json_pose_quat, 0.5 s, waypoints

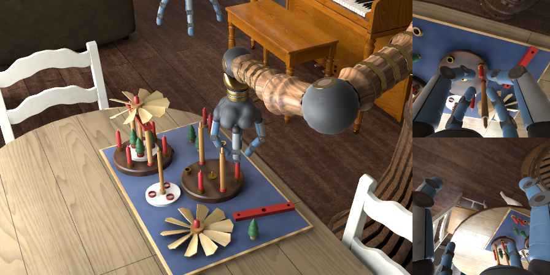R 684 -493 310, 0 0 -100, 0 100 0, 195, tips 0 -110 179, 109 0 179, 0 109 179, -109 0 179. L 582 115 144, 0 0 -100, -98 17 0, 39, tips 0 29 178, 30 0 179, 0 -30 179, -30 0 179. Camera 733 1381 1055, -4 -83 -56, -100 7 -3
{"right": {"position": [0.684, -0.493, 0.310], "rotation": [0.001, 0.000, -1.000, 0.000], "gripper": 0.195, "thumb": [0.000, -0.110, 0.179], "index": [0.109, 0.000, 0.179], "middle": [0.000, 0.109, 0.179], "ring": [-0.109, 0.000, 0.179]}, "left": {"position": [0.582, 0.115, 0.144], "rotation": [0.001, -0.643, 0.766, 0.000], "gripper": 0.039, "thumb": [0.000, 0.029, 0.178], "index": [0.030, 0.000, 0.179], "middle": [0.000, -0.030, 0.179], "ring": [-0.030, 0.000, 0.179]}}

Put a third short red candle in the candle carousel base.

{"right": {"rotation": [0.000, 0.000, -1.000, 0.000]}, "left": {"position": [0.575, 0.060, 0.232], "rotation": [-0.001, -0.631, 0.776, -0.002], "index": [0.029, 0.000, 0.178], "middle": [0.000, -0.029, 0.179], "ring": [-0.029, 0.000, 0.179]}}
